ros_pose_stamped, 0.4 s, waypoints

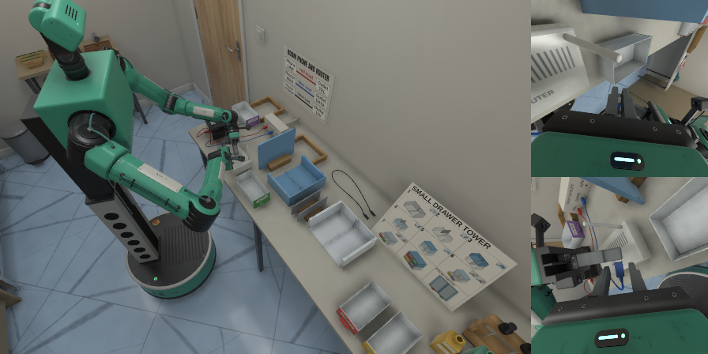R 510 6 145, 30 62 -72, -1 -76 -65, 34. L 542 15 139, -1 -76 -65, 7 -65 76, 7. Base. Camera 470 -987 1190, 13 62 -77, 97 -23 -2
right_pose: {position: {x: 0.5104, y: 0.0059, z: 0.1453}, orientation: {x: -0.927, y: 0.056, z: -0.138, w: 0.344}}
right_gripper: {position: 0.0339}
left_pose: {position: {x: 0.5417, y: 0.0145, z: 0.1393}, orientation: {x: 0.909, y: 0.030, z: -0.017, w: 0.416}}
left_gripper: {position: 0.0069}
base: {forward: 0.0000, left: 0.0000, turn_left: 0.000}

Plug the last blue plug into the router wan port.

right_pose: {position: {x: 0.5107, y: 0.0060, z: 0.1455}, orientation: {x: -0.927, y: 0.057, z: -0.135, w: 0.345}}
right_gripper: {position: 0.0004}
left_pose: {position: {x: 0.5420, y: 0.0139, z: 0.1391}, orientation: {x: 0.909, y: 0.030, z: -0.017, w: 0.416}}
left_gripper: {position: 0.0000}
